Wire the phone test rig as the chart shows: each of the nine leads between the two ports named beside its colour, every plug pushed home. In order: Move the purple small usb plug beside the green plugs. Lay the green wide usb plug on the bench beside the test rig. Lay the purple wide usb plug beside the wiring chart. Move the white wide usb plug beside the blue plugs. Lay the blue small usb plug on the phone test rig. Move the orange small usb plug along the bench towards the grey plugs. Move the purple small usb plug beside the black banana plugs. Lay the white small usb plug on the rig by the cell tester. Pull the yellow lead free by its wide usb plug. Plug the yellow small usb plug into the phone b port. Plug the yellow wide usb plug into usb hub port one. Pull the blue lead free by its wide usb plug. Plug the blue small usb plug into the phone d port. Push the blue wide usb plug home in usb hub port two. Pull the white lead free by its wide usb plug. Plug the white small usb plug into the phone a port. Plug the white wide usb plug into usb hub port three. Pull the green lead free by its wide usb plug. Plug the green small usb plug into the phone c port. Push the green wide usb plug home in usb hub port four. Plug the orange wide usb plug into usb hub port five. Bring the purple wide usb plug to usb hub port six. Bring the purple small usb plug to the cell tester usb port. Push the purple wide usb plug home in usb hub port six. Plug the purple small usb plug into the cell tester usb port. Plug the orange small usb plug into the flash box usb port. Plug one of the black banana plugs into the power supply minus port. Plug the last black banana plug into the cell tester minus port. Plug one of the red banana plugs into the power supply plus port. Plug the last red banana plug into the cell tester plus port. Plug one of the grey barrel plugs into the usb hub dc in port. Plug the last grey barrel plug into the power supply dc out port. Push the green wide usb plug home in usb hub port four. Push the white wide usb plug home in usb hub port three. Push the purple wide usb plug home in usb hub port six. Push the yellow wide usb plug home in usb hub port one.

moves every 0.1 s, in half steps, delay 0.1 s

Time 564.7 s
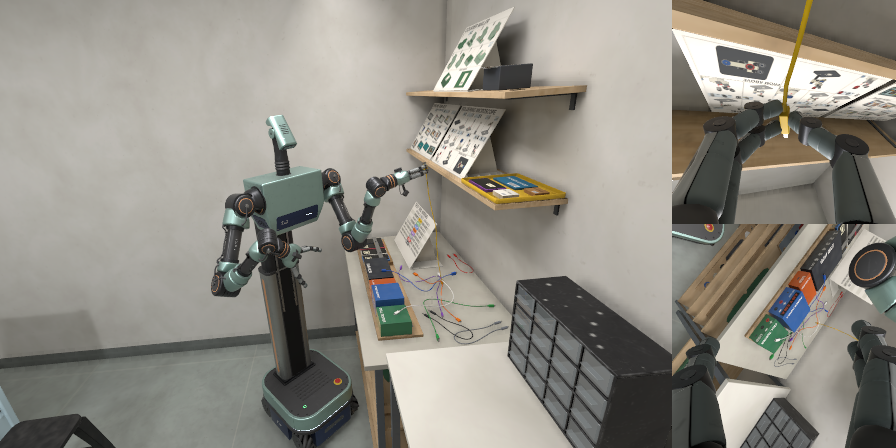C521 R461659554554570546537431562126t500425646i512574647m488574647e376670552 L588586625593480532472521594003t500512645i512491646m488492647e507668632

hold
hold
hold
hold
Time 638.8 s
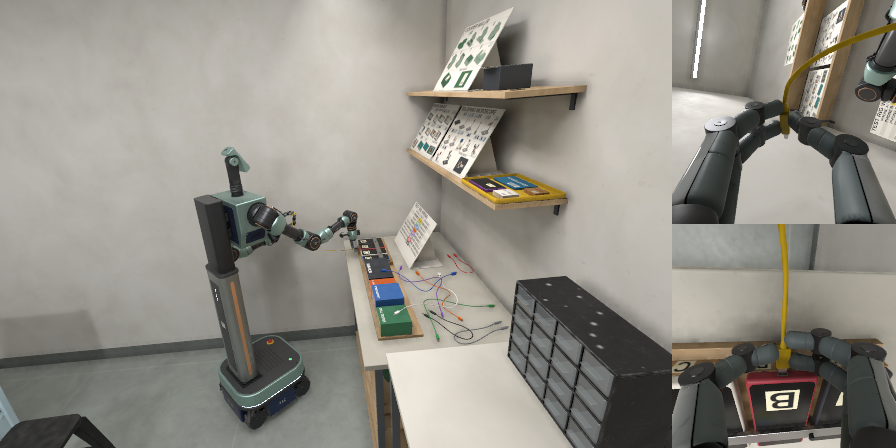C521 R512736751508599509488492599005t500487629i512509630m488511631e448690693 L418676767568432474567573484003t500512645i512492646m488492646e319717729

R506498498
R504500499
R504500499
R504498499
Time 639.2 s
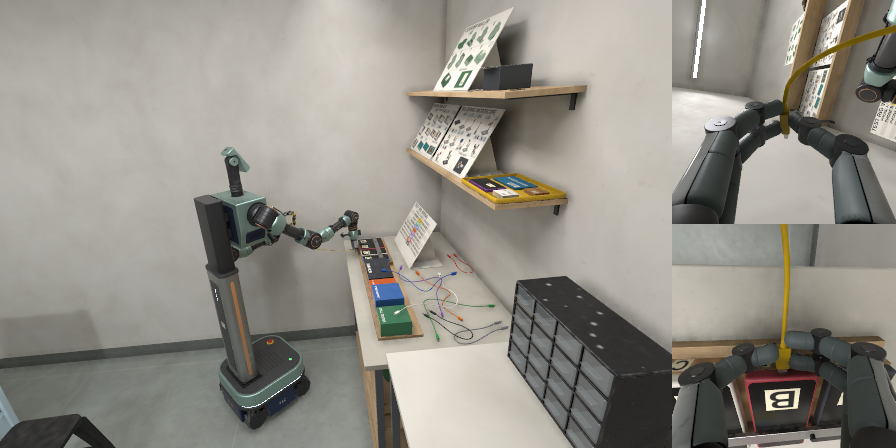C521 R513736751507599509489491599005t500488628i512509630m488511631e450689693 L418676767568432474567573484003t500512645i512492646m488492646e319717729

R506494498
R509496498506500501500
R512496498507500499500
R516498497497500500500
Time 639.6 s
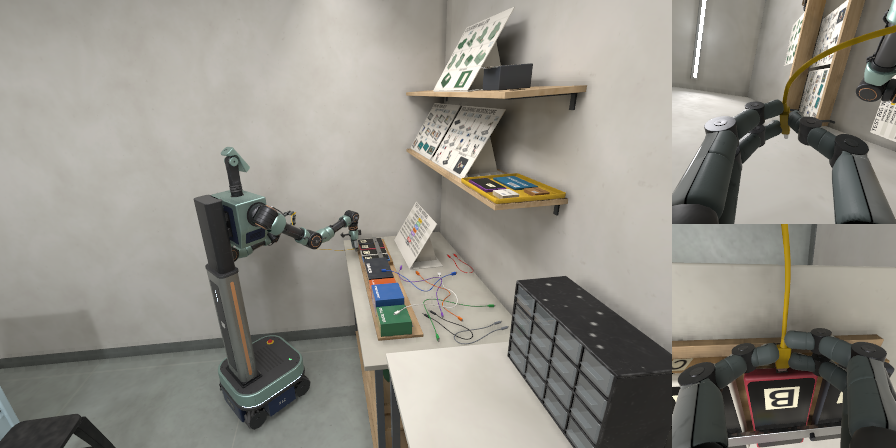C521 R513736751506599511489489599005t500488628i512509630m488511631e450688693 L418676767568432474567573484003t500512645i512492646m488492646e319717729

R519496497486500499500
hold
R514496498
R514498498499500498500 L503500497
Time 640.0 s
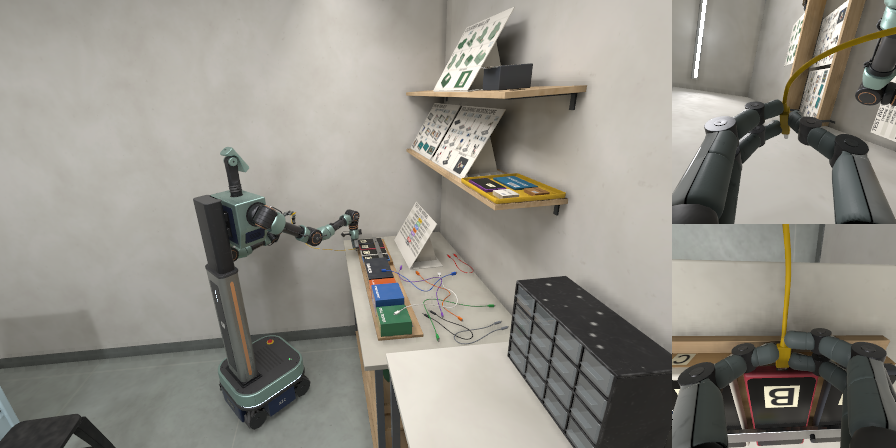C521 R514736751506600505489495599005t500487629i512509630m488511631e452685695 L417676767568432474567573484003t500512645i512492646m488492646e320717729

hold
hold
hold
R516494497512500498500
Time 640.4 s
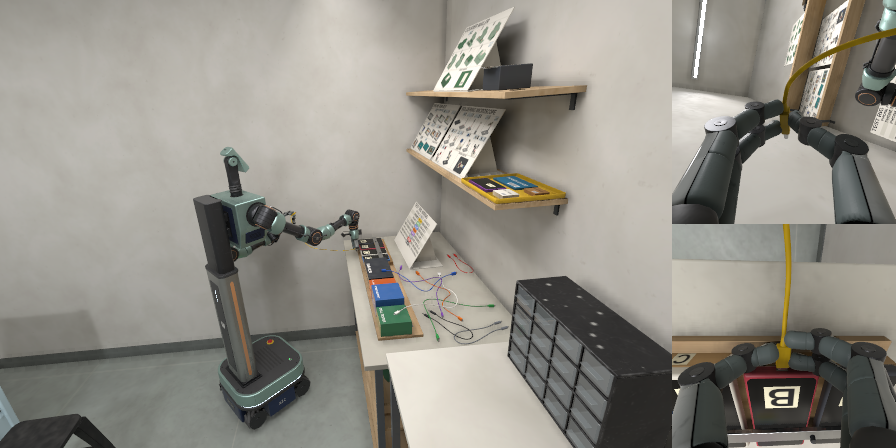C521 R514736751506600505489496599005t500487629i512509630m488511631e452685695 L418676767568432474567573484003t500512645i512492646m488492646e320717729

R516492497520500499500
R519496497504502499500
R520498496486502499500
R514496498489500499500
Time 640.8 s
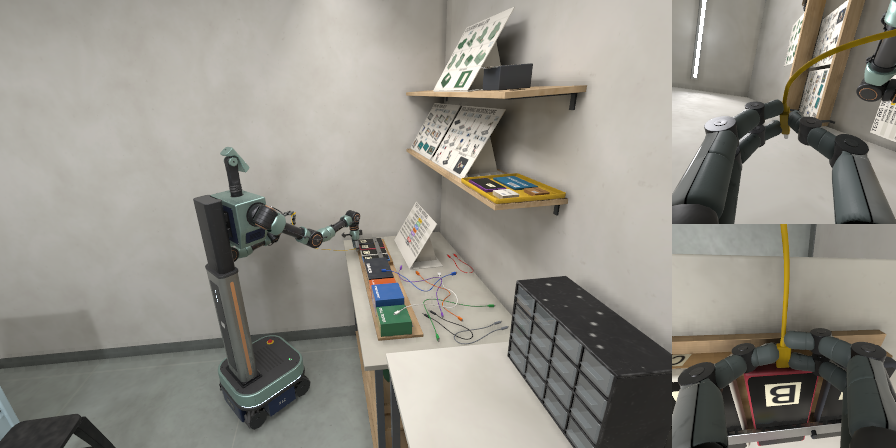C521 R515736751506599509489491599005t500487629i512508630m488511631e452687693 L418676767568432474567573484003t500512645i512492646m488492646e320717729

R514496498504500499500
R514496498
hold
hold
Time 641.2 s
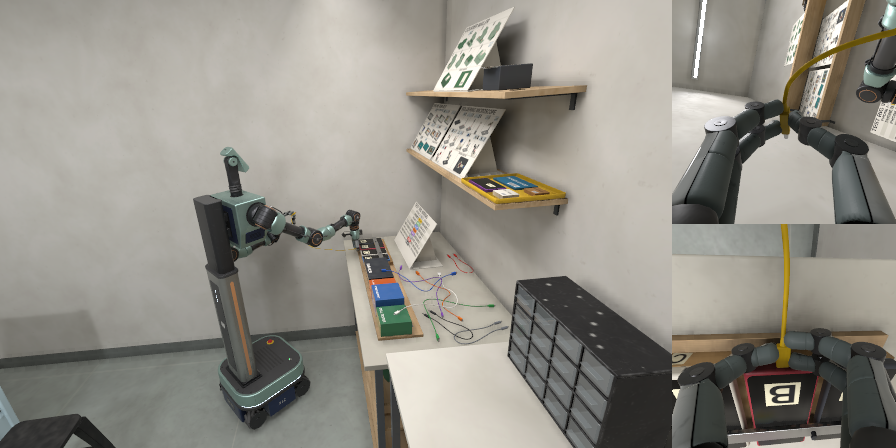C521 R515736751506599509489492599005t500487629i512508630m488511631e452686694 L418676767568432474567573484003t500512645i512492646m488492646e320717729

hold
hold
hold
R503498497
R493498498
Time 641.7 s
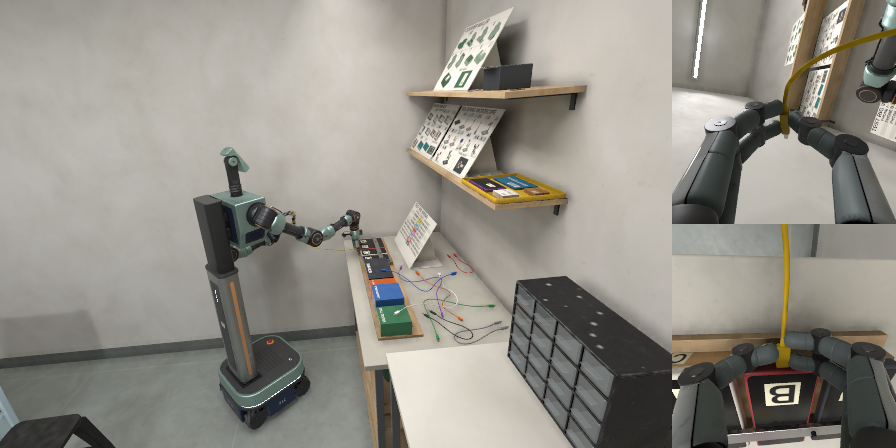C521 R515736751506599509489492599005t500487629i512508630m488511631e452686694 L418676767568432474567573484003t500512645i512492646m488492646e320717729

R493500498
hold
hold
hold
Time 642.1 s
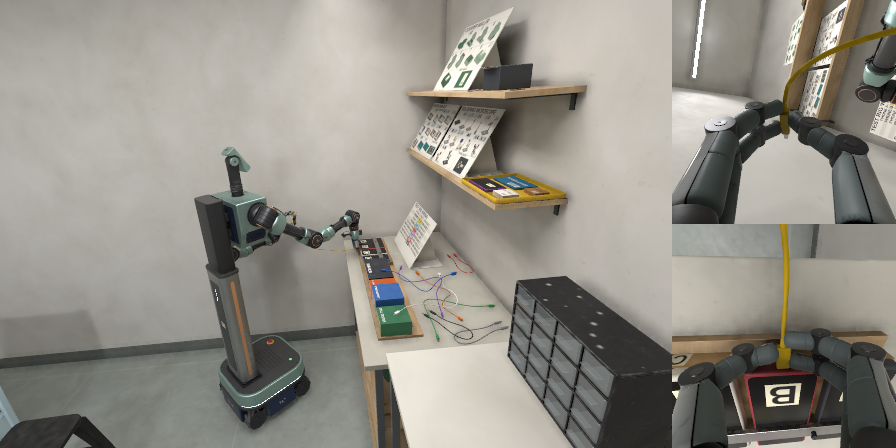C521 R515736751507599509489492599005t500487629i512508630m488511631e451687693 L419677767568432474567573484003t500512645i512492646m488492646e320717729

R496498498
hold
hold
R496498498 L494498502
R497496500t500507496i500496497m500494496 L489498506
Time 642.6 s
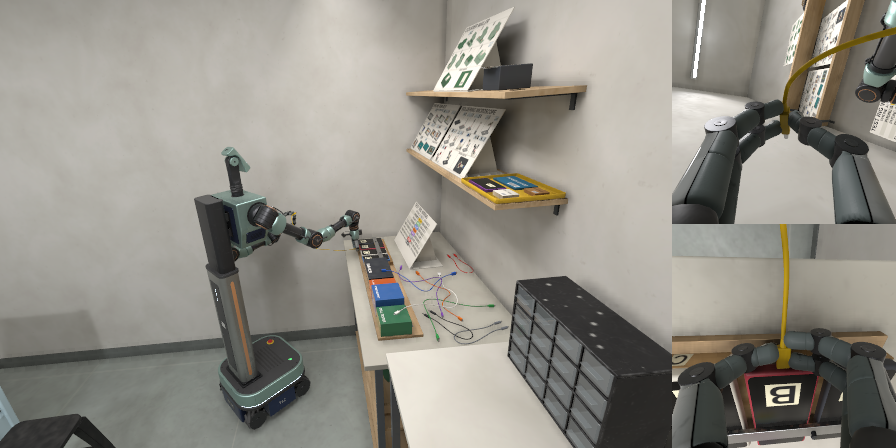C521 R515736751507599509489492599005t500487629i512508630m488511631e451687693 L418676767568432474567573484003t500512645i512492646m488492646e319717728

R497492500499502498500t500499499i500504499m500502498 L486500509500498500500
R496486498t500494501i500510500m500507499 L485500507
R495476497t500493502i500510501m500507500 L485500507500498497500
R496466495t500494501 L487500506
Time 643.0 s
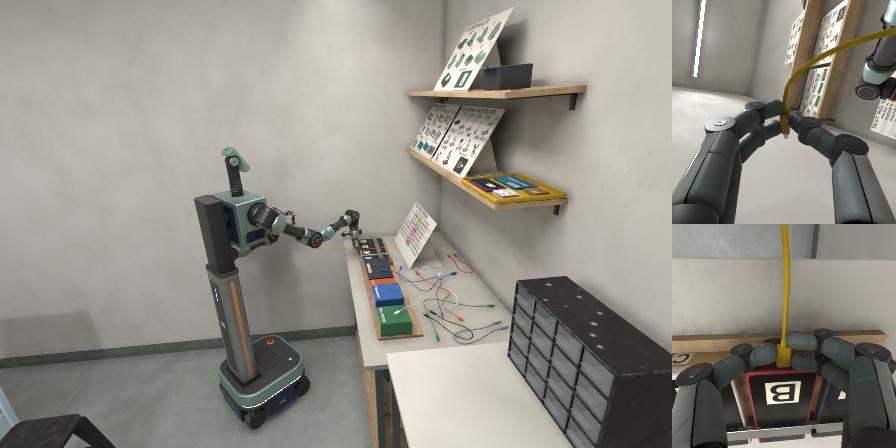C521 R514735751507599509490492599010t500485629i512512629m488513630e451687694 L416677769569432474567573485003t500512645i512492646m488492646e317717730

R495458497t500497500i500503501 L488500507500498497500
R492448496m500501500 L488500505500496500500
R485438497 L492500499500496500500
R476434502503498500500t500501500 L494500492500496497500
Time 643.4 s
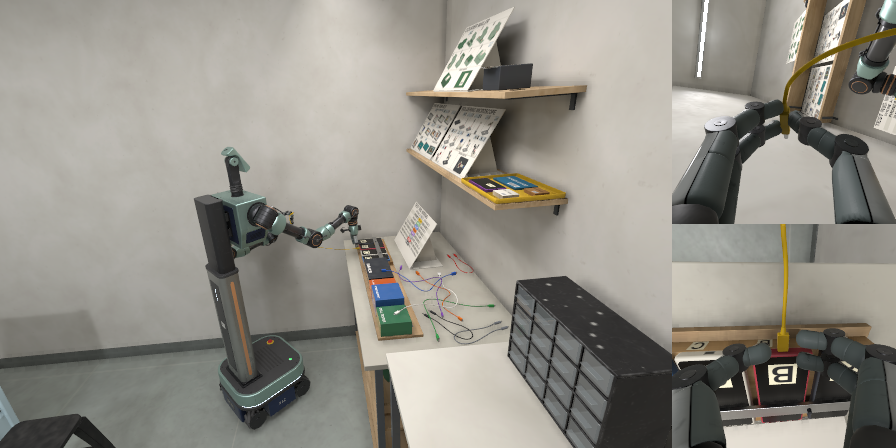C521 R513727750507599509490492599022t500480629i512519631m488519631e451687694 L414677770568431475568572486003t500512645i512492646m488492646e314717732

R455440521510492497500t500501500 L498504488500496497500
R434454539518486493500 L500506487499496498500
R419458544522486492500 L498508488500496500500
R423458536523488494500 L495508491502498499500
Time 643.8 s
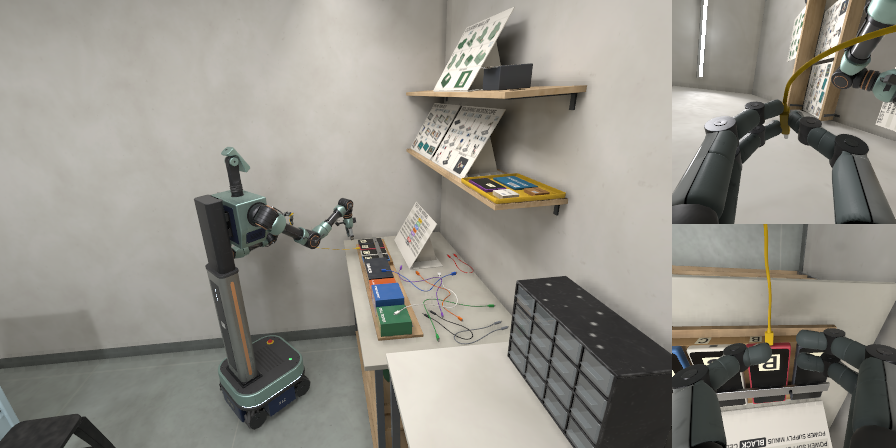C521 R505715755509598516484485598021t500480629i512519631m488519631e446690696 L414678769568430478569571488003t500512645i512492646m488492646e314717729

R451472520516492497500
R481490505
hold
R502500499500500500500
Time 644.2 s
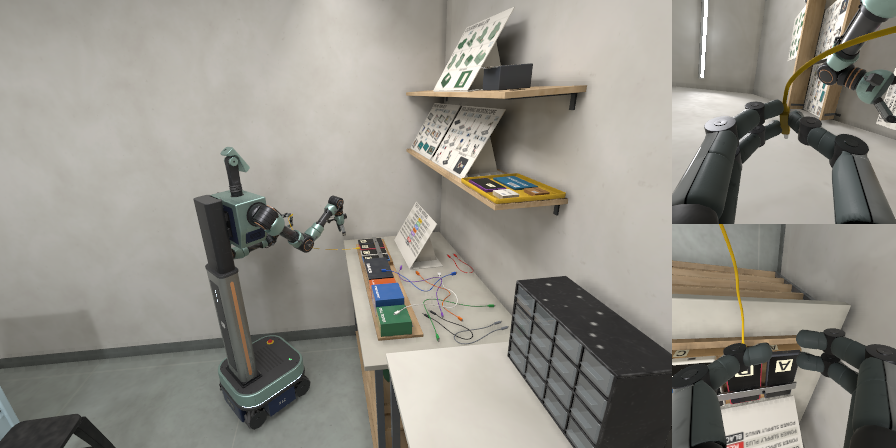C521 R494709760511595528478475594021t500481629i512519631m488519631e438694697 L413679768568430478570571489003t500512645i512492646m488492646e314717727

hold
L497498497
B499495493
B497486478
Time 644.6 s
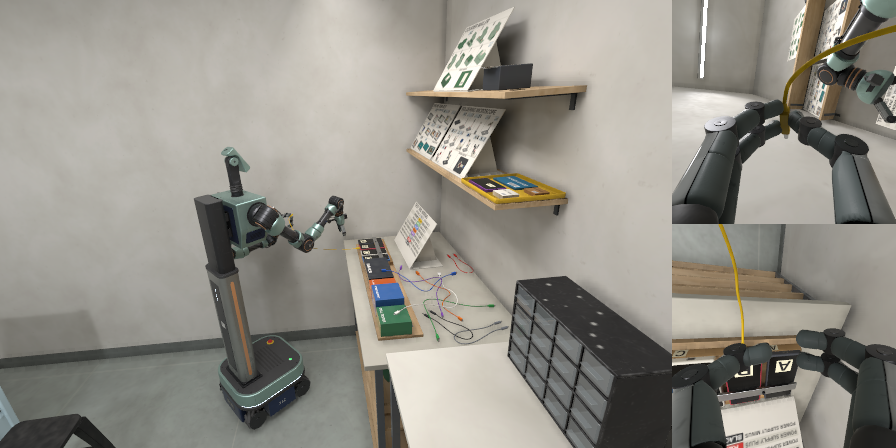C521 R495710760511595528478475594021t500481629i512519631m488519631e438694697 L413679768568430478569571489003t500512645i512492646m488492646e314717727

B495475462
B493466448
B491459438
B489455431
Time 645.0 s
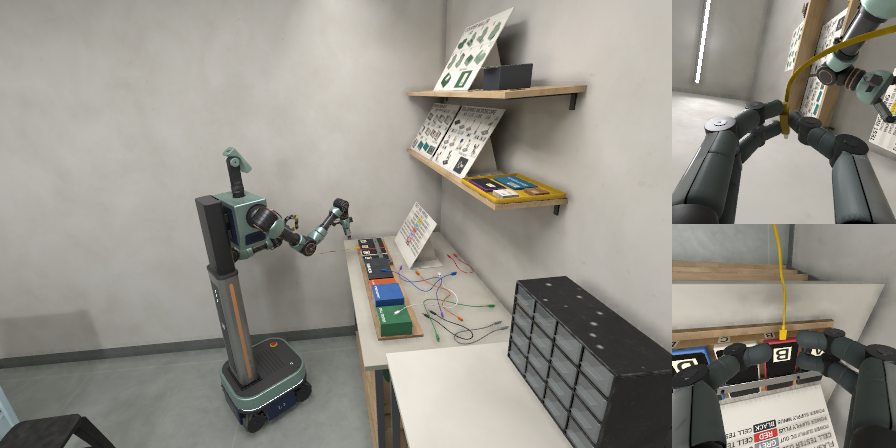C521 R506710738514596526488476596021t500481629i512519631m488519631e444694680 L425679754565430471568571482003t500512645i512492646m488492646e324717722

B489452426
B489454428
B490456430
B491462440
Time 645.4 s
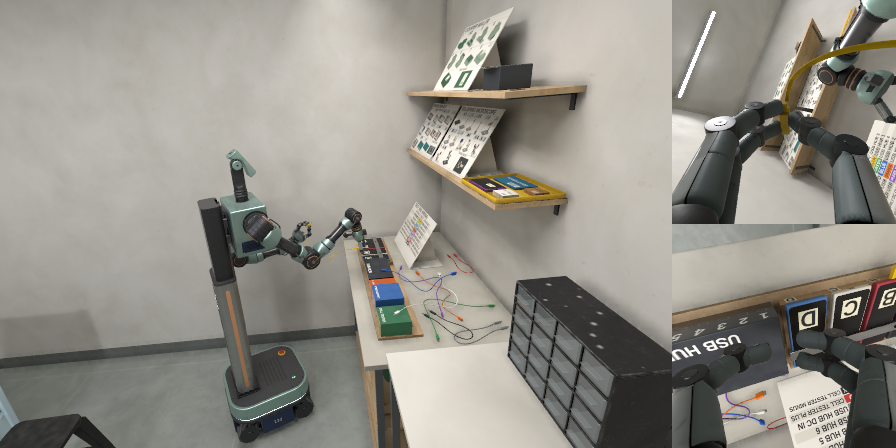C521 R522710686519596523508475597021t500481629i512519631m488519631e449694643 L447679718558430458563571468003t500512645i512492646m488492646e340717709

B493469452
B495478466
R495496507 B498489482
hold
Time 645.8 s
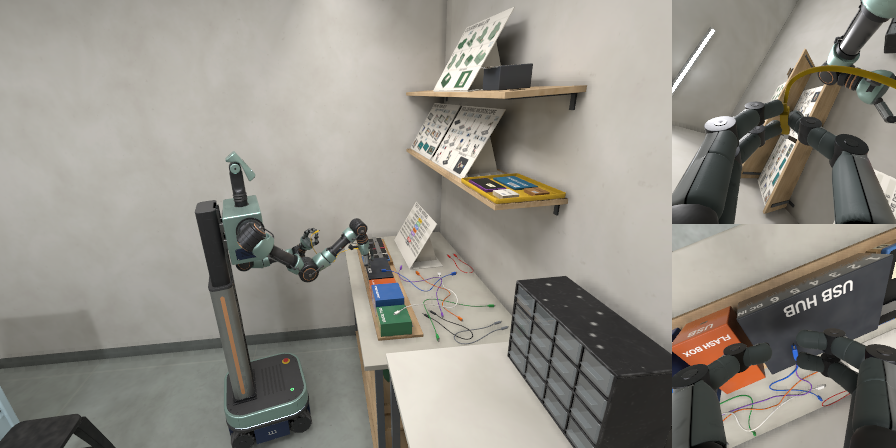C521 R527710647522595521522475594021t500481629i512519631m488519631e448694617 L457679690551430450558571460003t500512645i512492646m488492646e350717698

hold
hold
hold
hold
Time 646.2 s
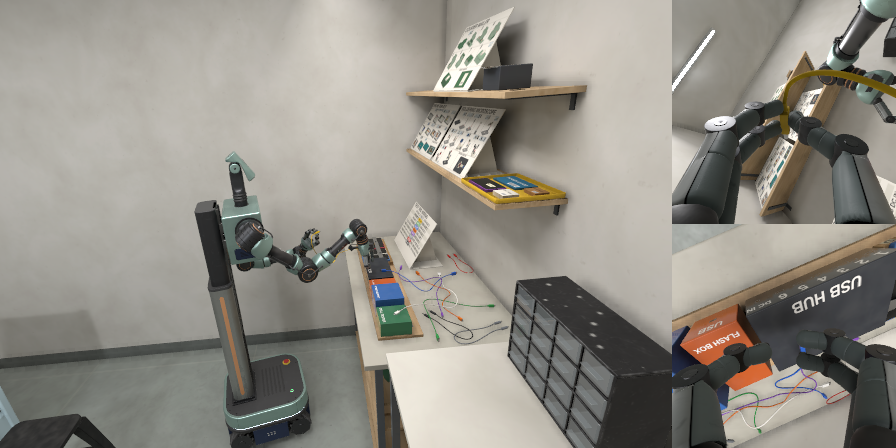C521 R527710647522596520523475594021t500481629i512519631m488519631e448694615 L458680690551430450557571459003t500512645i512492646m488492646e351717698

hold
hold
hold
R497496503 L510508487514502507500
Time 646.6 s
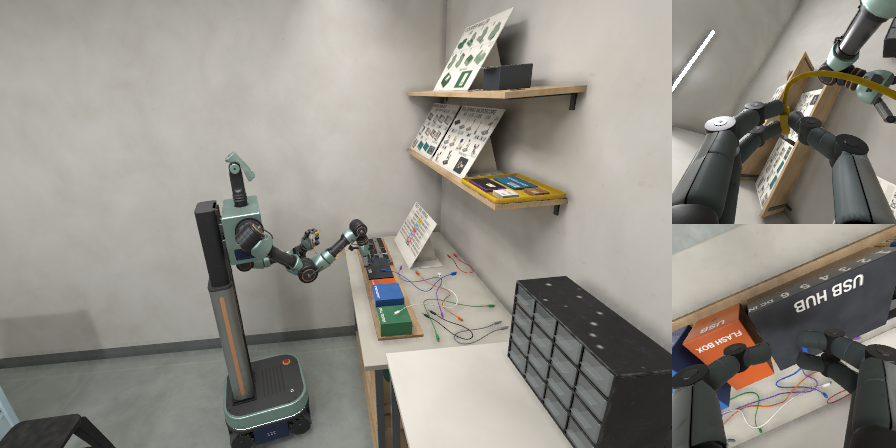C521 R527710646522595520523475594021t500481629i512519631m488519631e448694615 L458679689551430450557571459003t500512645i512492646m488492646e351717697

R498494504503500500500 L524518472529502513500
R499492506 L531524469536502515500
R498492504503500500500 L529526473536500515500t500486494m500511495
R497492505504498499500 L527528480534498513500t500484493i500513495m500513495
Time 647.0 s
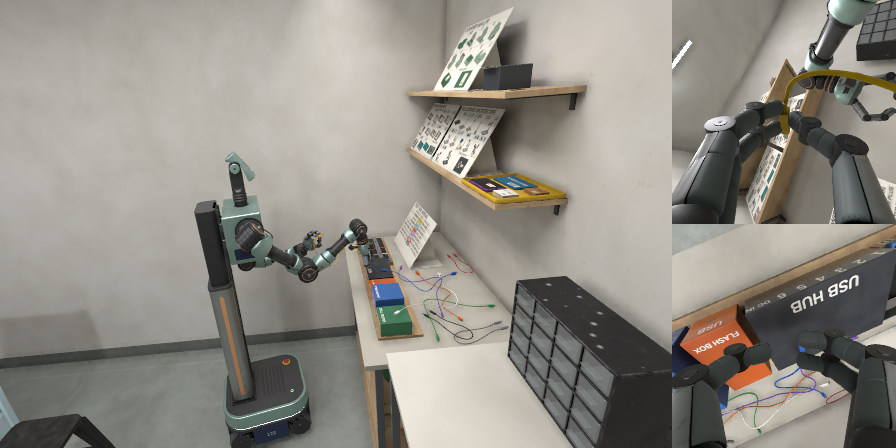C521 R527709647522595521523474594021t500481629i512519631m488519631e448694615 L462683685555443439552581471003t500512645i512492646m488492646e353717699

R497492505 L527526483536498512500t500483492i500514494m500514494
R498492504 L527526485536496512500t500484492i500513494m500513494
R499492506503500500500 L526528491536494512500t500486494i500511495m500511495
R499492506504500499500 L526530494536494509500t500487494
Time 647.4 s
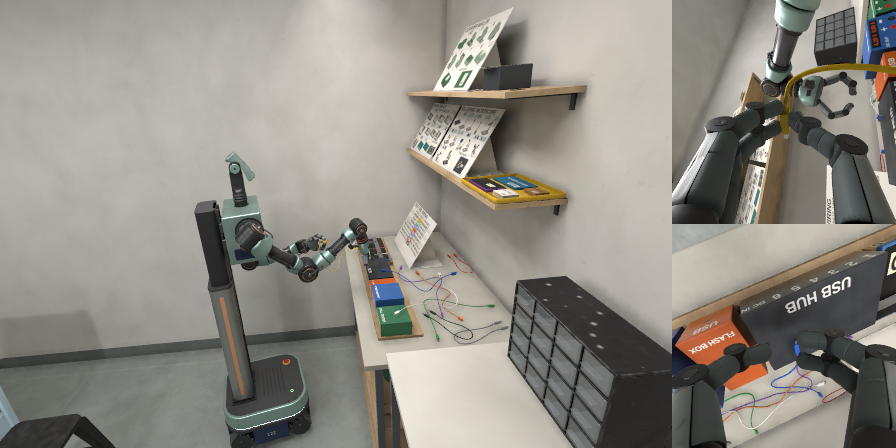C521 R527708648522595523522472594021t500481629i512519631m488519631e449694616 L468690681560465428544589494002t500511645i512492647m488492647e357718702

R498492504 L527528498538494508500
R498492504503498500500 L527526504538492508500
R497492505503498500500 L525526508536490509500t500486494
R498492504503500500500 L526526512535490507500t500487494
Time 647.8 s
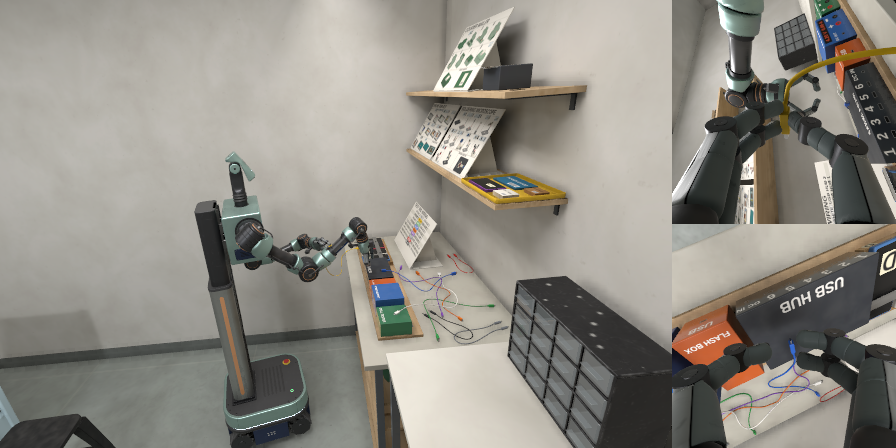C521 R527706649522594525521470593021t500481629i512519631m488519631e449693616 L475697680565489425538590520003t500512645i512492647m488492647e361718704

R497492505503500500500 L526526515536490506500
R498492504503500500500 L525526521536490506500
R498494507504500499500 L525524524535490507500
R498492504 L524524529535488507500
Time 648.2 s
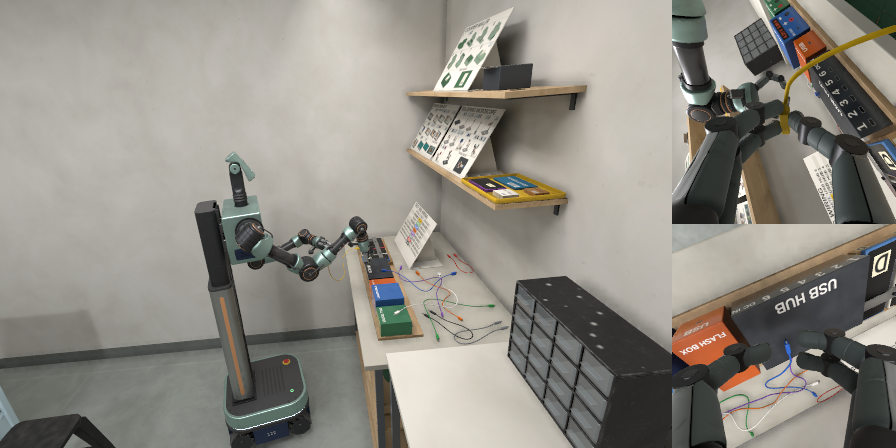C521 R527705650522594527521468592021t500481629i512519631m488519631e449693616 L481703684570512430531583545003t500512645i512492647m488492647e365718705

R497492505503498500500 L523524533535488507500
R498492504503498500500 L521522537535486507500
R498494504 L520520540535486507500
R498492504502500499500 L519520544533486509500
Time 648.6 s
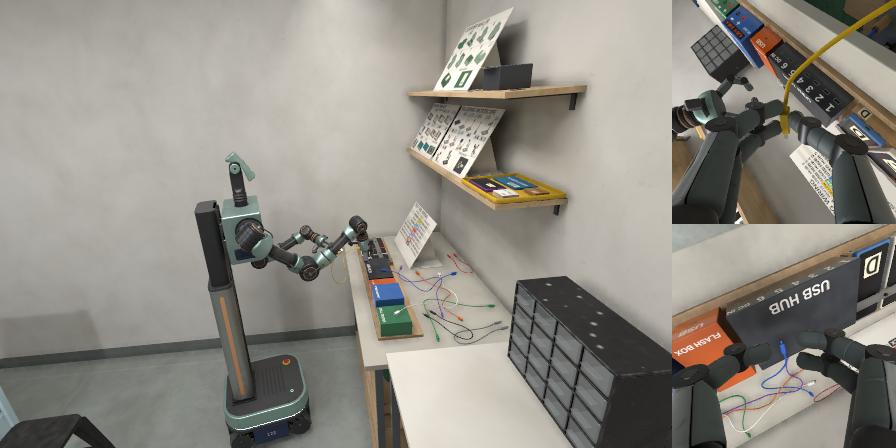C521 R527704652522593529521466592021t500481629i512519631m488519631e450692616 L486709691575532442522571567003t500512645i512492647m488492647e370718706

R497492505504500499500 L517518548535486510500t500485493i500512495m500512495
R497492505 L515518553535484510500t500487494i500511495m500511495
R498494504503498500500 L512516552533484512500t500485493i500512495m500512495
R497492505503498500500 L510516556533482512500t500483492i500514494m500514494
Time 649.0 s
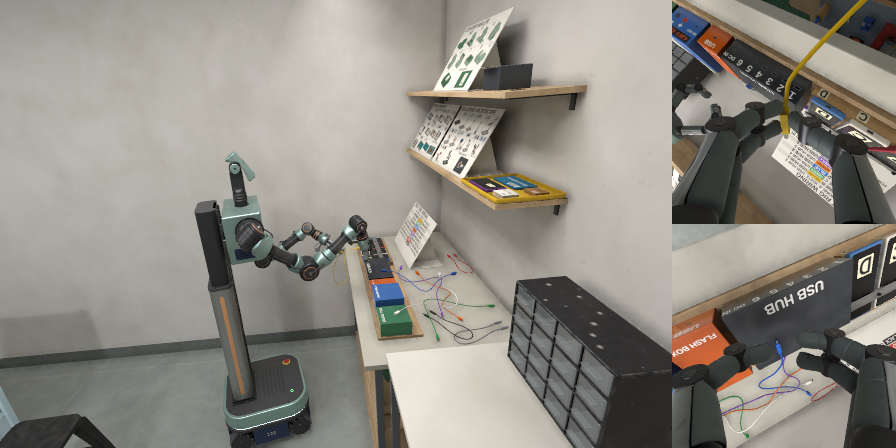C521 R527703653522592531521464591021t500481629i512519631m488519631e450692616 L490714702577549459510553584003t500512645i512492647m488492647e375718706

R498492504 L507514559531482513500t500482491i500515493m500515493
R497492505504500499500 L503514560530482514500
R497492505 L502510558529484513500
L499506537519490507500
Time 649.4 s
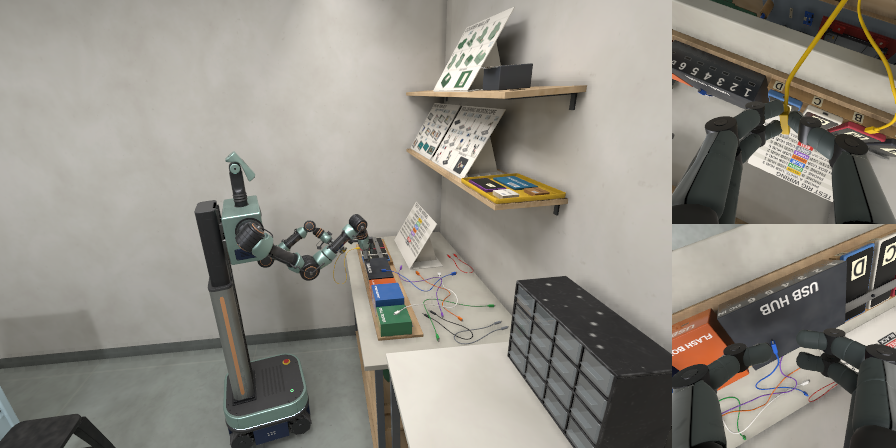C521 R527702654522592533520462591021t500481629i512519631m488519631e450692616 L492718715575563482495533594002t500511645i512492647m488492647e380717707

hold
L497498500501498502500t500484492i500513494m500513494
L499498498t500487494i500511495m500510495
hold
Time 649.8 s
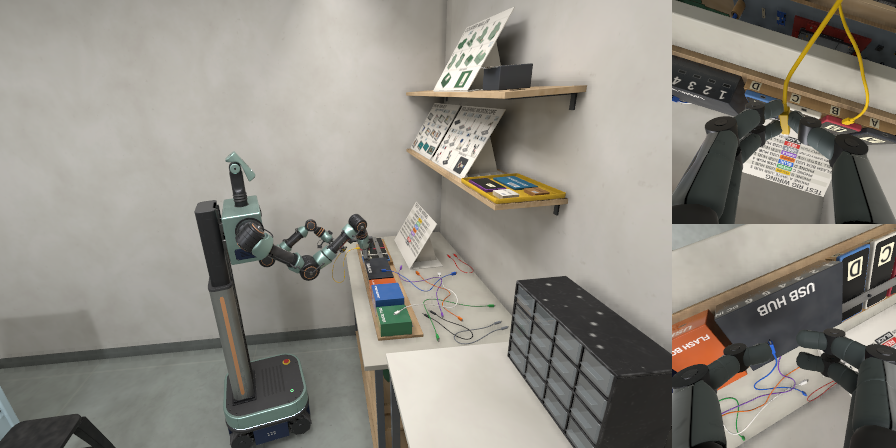C521 R526701655522591534520462590021t500481629i512519631m488519631e450692616 L492719720574567491490525596002t500511645i512492647m488492647e381717706

hold
hold
R499498498 L499498498
R500498497
